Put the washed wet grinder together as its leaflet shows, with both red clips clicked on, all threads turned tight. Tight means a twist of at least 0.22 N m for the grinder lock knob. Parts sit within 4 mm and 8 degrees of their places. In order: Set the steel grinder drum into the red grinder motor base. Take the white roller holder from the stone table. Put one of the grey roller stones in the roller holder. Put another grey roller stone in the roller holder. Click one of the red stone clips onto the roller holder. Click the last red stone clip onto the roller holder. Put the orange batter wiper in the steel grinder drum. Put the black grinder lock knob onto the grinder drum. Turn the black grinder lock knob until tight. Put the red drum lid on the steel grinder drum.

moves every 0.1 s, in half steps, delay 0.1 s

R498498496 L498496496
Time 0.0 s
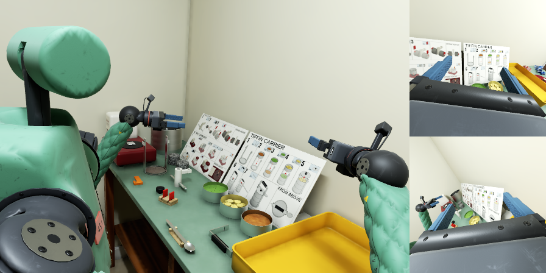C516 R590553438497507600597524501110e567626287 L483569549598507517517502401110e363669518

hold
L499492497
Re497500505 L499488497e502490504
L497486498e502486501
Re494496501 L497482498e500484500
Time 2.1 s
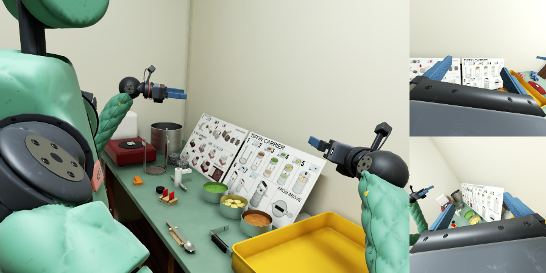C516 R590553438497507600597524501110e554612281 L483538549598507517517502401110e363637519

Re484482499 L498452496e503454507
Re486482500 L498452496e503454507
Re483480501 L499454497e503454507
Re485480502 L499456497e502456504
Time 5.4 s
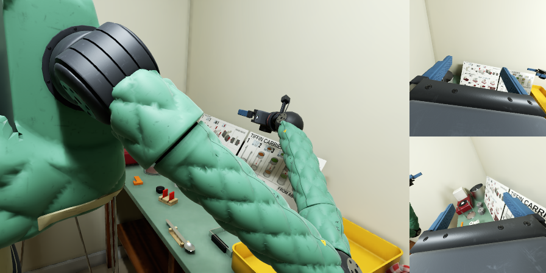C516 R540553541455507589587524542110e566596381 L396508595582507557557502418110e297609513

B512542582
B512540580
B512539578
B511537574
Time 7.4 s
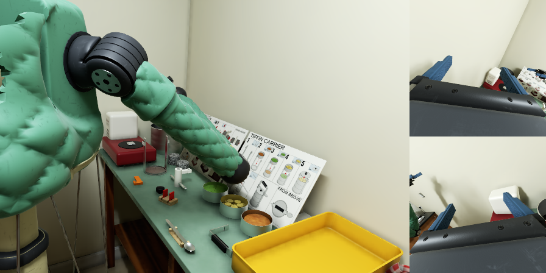C516 R424553623415507552552524582110e534597496 L273508592539507592592502461110e235609474

L503494495
R502498497500500500460 L502498497500500500460
R513510517487504494460 L518520513496500502460
R529528544469512485460 L541550536489502507460
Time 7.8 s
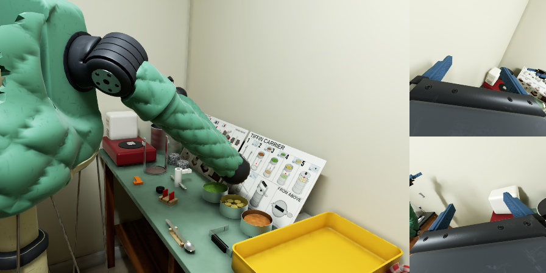C516 R425554623415508552552525582110e535595497 L274509593539508592592502461094e235609474

R544538561458518481460 L557570548483502508465
R549542564455522481465 L561574550481500507500
R552542564456526480500 L562574548482502510500
R552540561456528480500 L559572544482502510500
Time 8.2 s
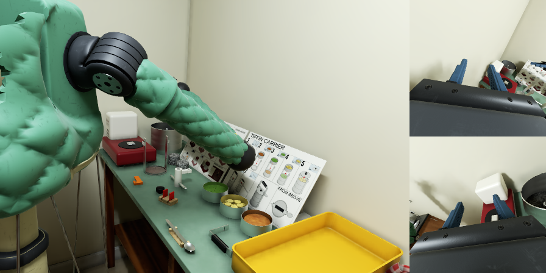C516 R434562637425536556566539563048e540582507 L286524604539521590592502460048e232606477

R550536560457530478500 L562572541482502510500e478474538
R552536561459532479500 L566570542480502509500e478472550
R551538558463532479500 L569566536480502509500e482472559
R553540559463534479500 L575566535480502509500e486474567
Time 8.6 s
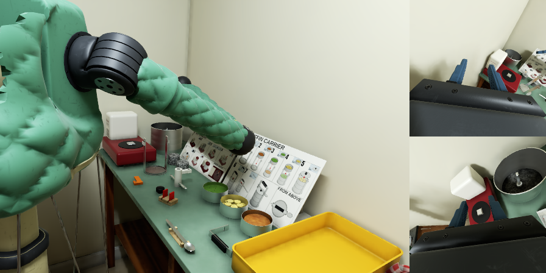C516 R444571651445563555584543533048e538571519 L299540614538535585591503458048e228601486

R554538560464538478500 L581564532480502509500
R553536559467538477500 L583558529480502509500
R551536558470538476500 L585554523479502511500
R550536555471540475500 L585552518479502511500
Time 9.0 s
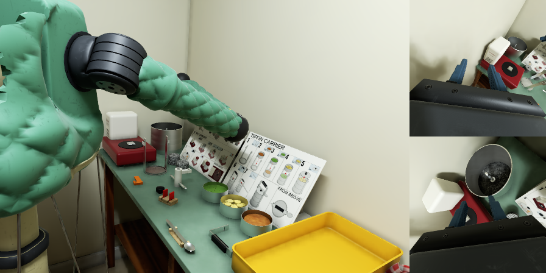C516 R456581665471583548594533498048e530562532 L316555622536550578590502457048e228597502

R551536554474542474500 L588550515479502511500
R550536553477542473500 L590548514479502511500
R543540544480540476500 L592546511479502511500
R535542531484536476500 L595546507479504511500
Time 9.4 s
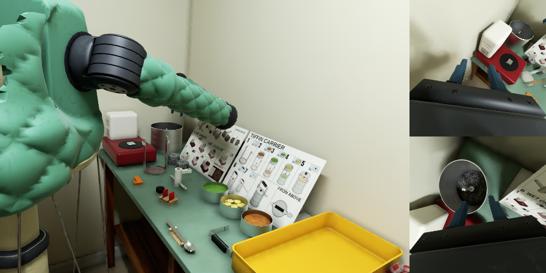C516 R466589677501594534593512465048e519555546 L335566626532564569590503456048e236596522

R522532514490526482500 L598544502477504509500e587528590
R508510503 L594542500477502509500e593530582
R500500496499502497500 L598542498479502511500e597528578
R502498494 L596542494479502511500e597524571
